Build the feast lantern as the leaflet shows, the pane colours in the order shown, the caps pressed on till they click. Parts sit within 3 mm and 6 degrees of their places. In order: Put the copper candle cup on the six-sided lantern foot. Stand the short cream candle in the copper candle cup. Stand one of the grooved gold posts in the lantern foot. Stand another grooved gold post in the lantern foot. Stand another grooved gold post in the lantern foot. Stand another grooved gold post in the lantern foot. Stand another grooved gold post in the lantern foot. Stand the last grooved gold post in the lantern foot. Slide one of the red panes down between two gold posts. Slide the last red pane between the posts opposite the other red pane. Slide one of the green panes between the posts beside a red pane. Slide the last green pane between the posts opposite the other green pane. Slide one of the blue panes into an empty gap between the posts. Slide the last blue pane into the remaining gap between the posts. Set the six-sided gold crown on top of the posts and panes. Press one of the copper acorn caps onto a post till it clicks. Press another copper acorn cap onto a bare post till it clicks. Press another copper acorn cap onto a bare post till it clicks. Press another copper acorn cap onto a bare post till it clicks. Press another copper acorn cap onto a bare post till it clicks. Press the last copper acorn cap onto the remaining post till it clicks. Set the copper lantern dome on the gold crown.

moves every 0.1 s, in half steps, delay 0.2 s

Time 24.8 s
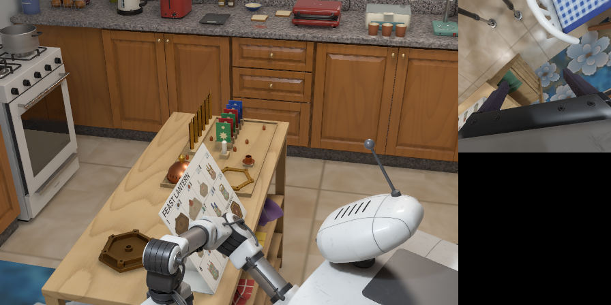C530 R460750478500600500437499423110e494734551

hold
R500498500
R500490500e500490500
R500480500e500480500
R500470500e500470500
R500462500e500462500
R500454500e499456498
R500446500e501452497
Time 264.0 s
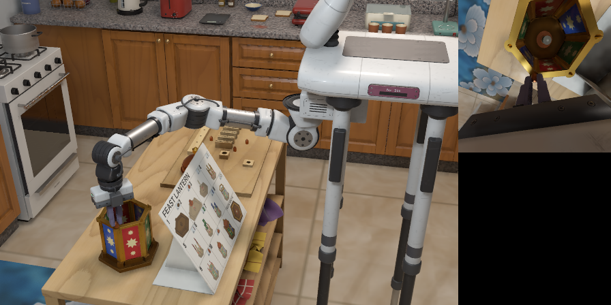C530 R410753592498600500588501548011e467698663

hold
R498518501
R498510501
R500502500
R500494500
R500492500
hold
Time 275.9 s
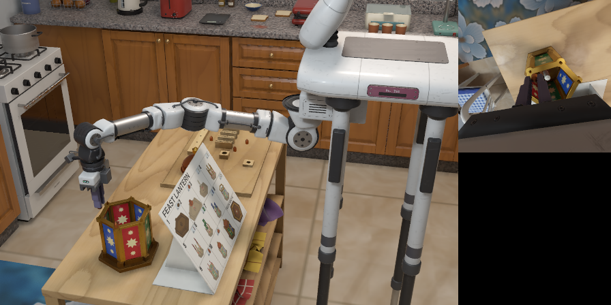C530 R396746605500600500523500597013e466700661

hold
hold
hold
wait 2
R503506503
R506514504
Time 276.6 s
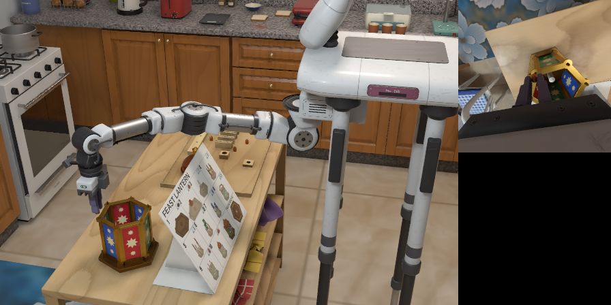C530 R395748603499600500523500597013e466701659

R503516503
R502516499
R500518500
R500520500
R500520500
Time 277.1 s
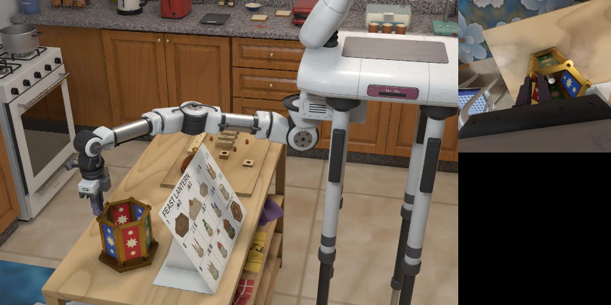C530 R396751604499600500523500597013e466702661

R500524500
hold
hold
R498516501
R498508501
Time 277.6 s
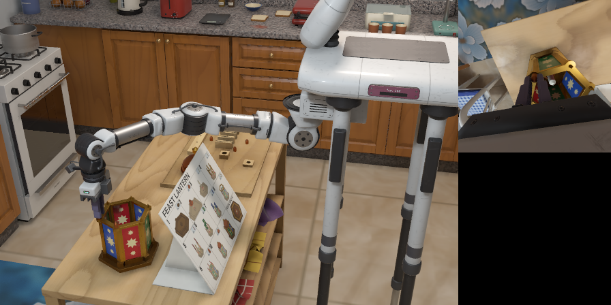C530 R396753604498600500523500597013e466703662

R500500500
R500492500
hold
hold
hold
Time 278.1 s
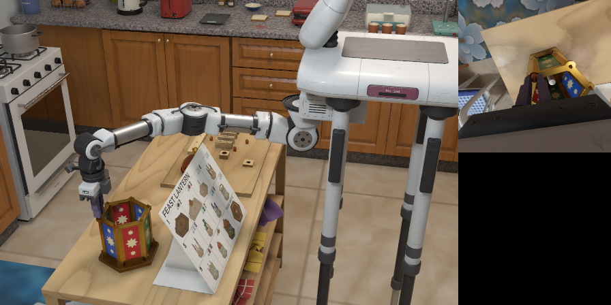C530 R396753604499600500523500597013e466703661

hold
hold
hold
hold
R500502500
R500506500500500500513
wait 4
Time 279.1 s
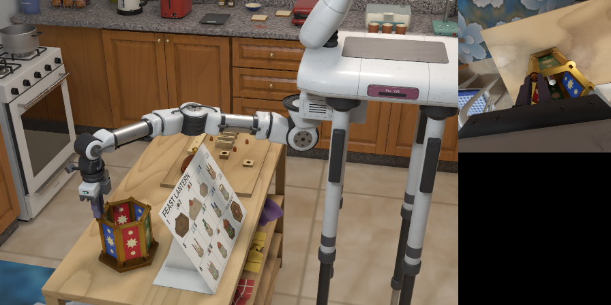C530 R396753604499600500523500597013e466703661

hold
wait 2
R500484500
R502466506
R514450524500502500500
R531448550502504499504
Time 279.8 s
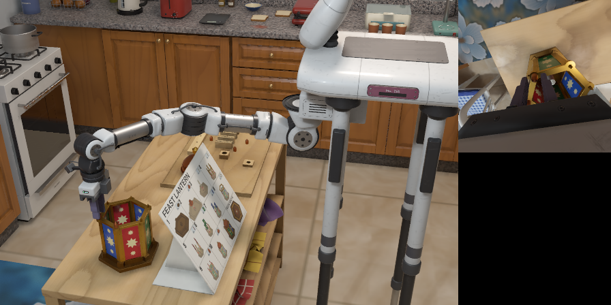C530 R396752604499600500523500597026e466703661

R545464574500506500500
R556486589500508500500
R561506596499510498500
R563516595499510498500e531500623
R561522596499510498500
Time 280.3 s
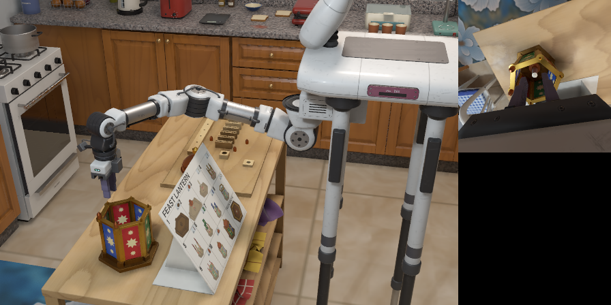C530 R405742619498600501528500596030e468695683

R558524595499510498500
R560524594501510497500
R560524594501508497500
R560524594499508498500
R560526594499510498500
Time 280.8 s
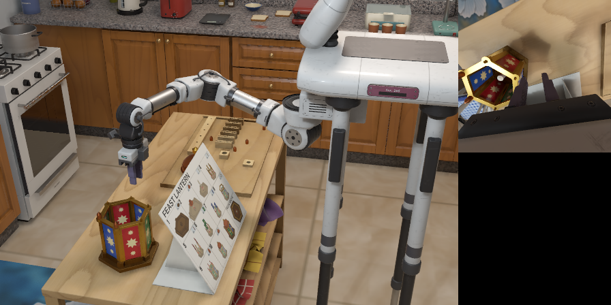C530 R421748644498600501536500593030e479695713

R558526595499510498500
R558524595500510500500e577516577
R559524592500510500500
R559524592499508498500
R557524593501508497500
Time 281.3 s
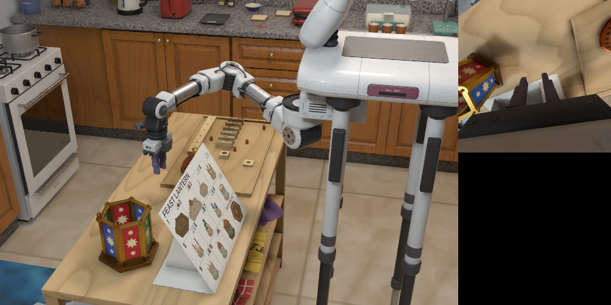C530 R436754670499600500544500590030e499697736

R557524593501510497500
R557524593500510500500
R557524593500508500500
R557524593500508500500
R557524591499510498500
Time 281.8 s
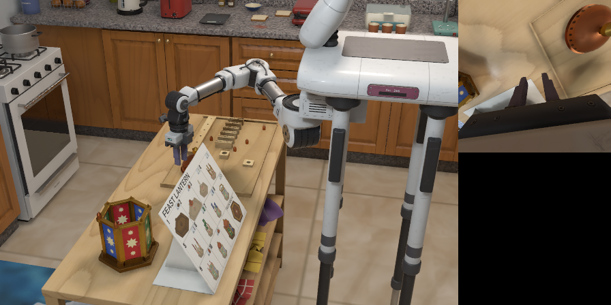C530 R452761695499600500552500585030e524701752

R559524591499510498500
R557524593502510499500e598520512
R557524593502510499500e595522506
R557524593500508500500
R556524594500508500500
